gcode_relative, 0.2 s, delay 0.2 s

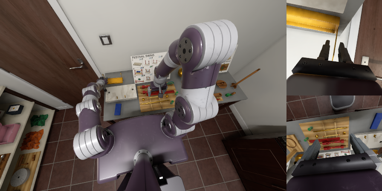R 305 -173 323, 0 0 -100, 0 100 0, 94. L 730 262 68, 83 -9 -55, 11 99 0, 30. Base. Camera 5 -13 920, 45 -10 -89, -21 -98 0

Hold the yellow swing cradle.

T2 G91 G1 X0.0 Y0.0 Z0.0 A0.0 B0.0 C0.0 S0.0
